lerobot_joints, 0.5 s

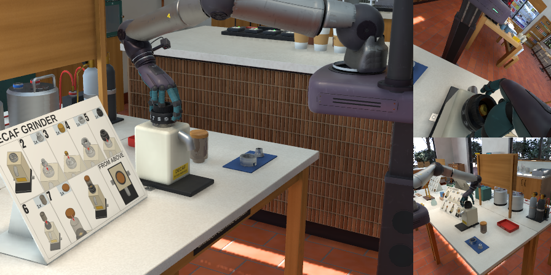R joints -27 78 -56 56 -119 -107 3, 568 72 206, 0 -2 -100, -93 38 -1, 88, tips 15 -5 124, 24 98 126, 6 98 126, -10 40 66, -21 39 59. Torso joints 846. Base. Camera -216 1616 675, 37 -88 -30, -92 -39 1
{"j1.pos": -27.3, "j2.pos": 78.4, "j3.pos": -56.4, "j4.pos": 55.6, "j5.pos": -119.4, "j6.pos": -107.0, "j7.pos": 2.9, "grip.pos": 92, "thumb_x.pos": 15.3, "thumb_y.pos": -4.6, "thumb_z.pos": 124.4, "index_x.pos": 23.7, "index_y.pos": 98.3, "index_z.pos": 125.8, "middle_x.pos": 6.5, "middle_y.pos": 98.3, "middle_z.pos": 125.5, "ring_x.pos": -9.7, "ring_y.pos": 40.3, "ring_z.pos": 66.1, "little_x.pos": -21.0, "little_y.pos": 39.5, "little_z.pos": 59.0, "t1.pos": 846.0, "forward.pos": 0.0, "left.pos": 0.0, "turn_left.pos": 0.0}

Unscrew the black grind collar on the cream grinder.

{"j1.pos": -28.6, "j2.pos": 68.3, "j3.pos": -54.3, "j4.pos": 83.7, "j5.pos": -91.7, "j6.pos": -85.4, "j7.pos": 42.9, "grip.pos": 91, "thumb_x.pos": 14.5, "thumb_y.pos": -4.8, "thumb_z.pos": 124.4, "index_x.pos": 23.7, "index_y.pos": 98.3, "index_z.pos": 125.8, "middle_x.pos": 5.7, "middle_y.pos": 98.7, "middle_z.pos": 125.5, "ring_x.pos": -9.8, "ring_y.pos": 40.1, "ring_z.pos": 65.5, "little_x.pos": -20.7, "little_y.pos": 39.5, "little_z.pos": 59.1, "t1.pos": 846.0, "forward.pos": -0.1, "left.pos": 0.0, "turn_left.pos": 0.0}
